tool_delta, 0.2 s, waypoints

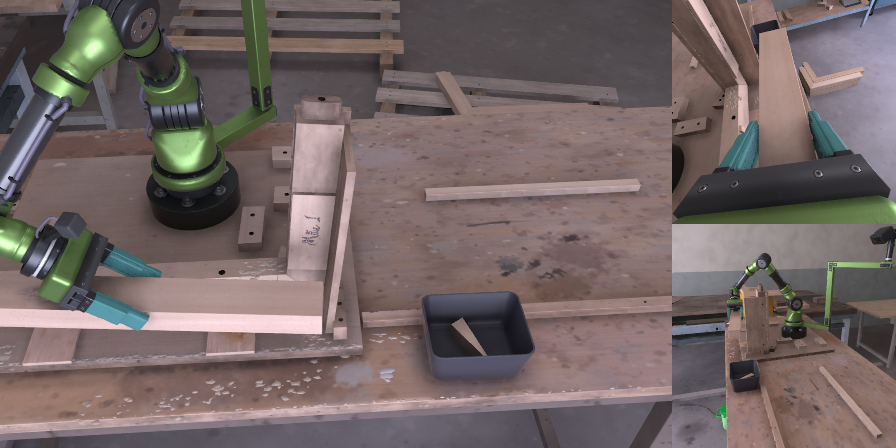R -265 684 587, 79 61 -2, -2 0 -100, 66. Camera 834, -1 68 73, 100 1 0

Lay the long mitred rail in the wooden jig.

R442462529507499495490
